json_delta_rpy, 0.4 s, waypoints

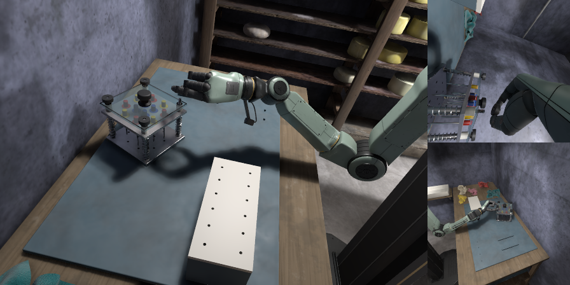R 704 -7 1078, 95 -23 -21, 30 85 43, 11, tips 19 36 148, 20 79 150, 8 53 80, -14 51 71. Base. Camera 547 664 1493, 5 -75 -66, -98 -17 12

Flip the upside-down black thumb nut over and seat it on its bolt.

{"arm": {"position": {"x": 0.0, "y": -0.8, "z": 3.5}, "rotation": {"roll": 17.5, "pitch": 4.5, "yaw": 0.7}, "grip": 0.00, "thumb": {"thumb_x": 0.3, "thumb_y": 4.6, "thumb_z": -0.9}, "index": {"index_x": 0.1, "index_y": -4.8, "index_z": -1.0}, "middle": {"middle_x": 0.0, "middle_y": 0.1, "middle_z": 0.3}, "ring": {"ring_x": 0.0, "ring_y": -1.0, "ring_z": 1.0}}}
